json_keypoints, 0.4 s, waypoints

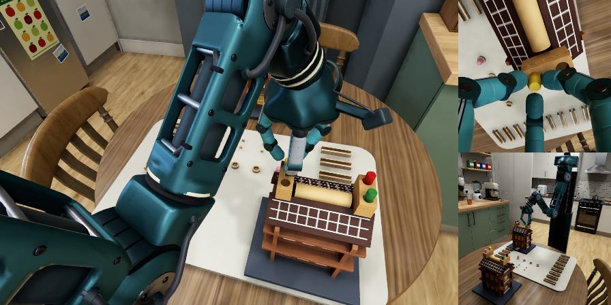R 385 -206 270, -1 1 -100, -55 84 2, 17, tips 0 -17 151, 15 8 152, -14 8 152. Base. Camera 100 -176 588, 66 15 -74, 17 -98 -5
{"arm": {"points": [386.9, -207.2, 390.4, 395.4, -221.2, 270.1, 375.0, -190.0, 270.8], "thumb": [0.0, -17.2, 151.3], "index": [14.7, 8.5, 151.6], "middle": [-14.5, 8.4, 151.8]}, "base": [0.0, 0.0, 0.000]}

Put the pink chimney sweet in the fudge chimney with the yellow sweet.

{"arm": {"points": [399.4, -207.3, 414.7, 408.7, -222.5, 294.4, 386.8, -188.9, 295.1], "thumb": [0.0, -18.6, 152.3], "index": [16.0, 9.4, 152.1], "middle": [-15.5, 8.8, 152.3]}, "base": [0.1, 0.0, 0.000]}
